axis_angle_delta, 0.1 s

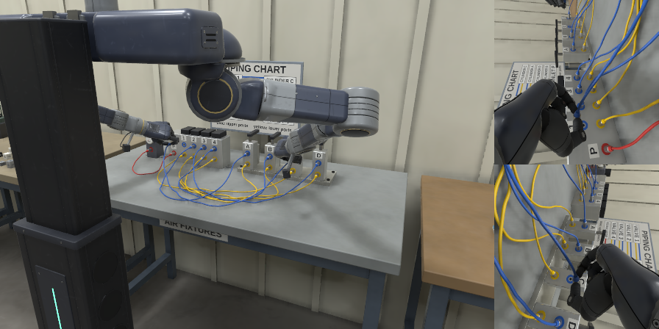R 628 -215 960, 79 -15 -59, 23 97 5, 2, tips 17 34 106, 19 58 108, 6 45 63, -10 43 56, -22 41 51. L 629 299 959, 77 3 -64, -18 97 -18, 2, tips 18 -34 106, 18 -58 108, 7 -45 62, -10 -43 56, -22 -42 51. Base. Camera -538 -563 1366, 86 39 -33, 41 -91 0

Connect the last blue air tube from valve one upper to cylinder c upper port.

right position: 1.9 1.4 -1.2; rotation: -0.13 0.25 0.96 8.6; gripper: 0.0; thumb: 0.1 0.9 -0.4; index: 0.2 -0.9 -0.5; middle: 0.0 0.0 0.0; ring: 0.0 0.0 0.0; little: 0.0 0.0 0.0
left position: 1.9 -0.4 -1.2; rotation: -0.15 -0.07 -0.99 6.9; gripper: 0.0; thumb: 0.1 -0.4 -0.2; index: 0.0 0.4 -0.3; middle: 0.0 0.0 0.1; ring: 0.0 0.0 0.0; little: 0.1 0.0 0.0
base: 0.0 0.0 0.0
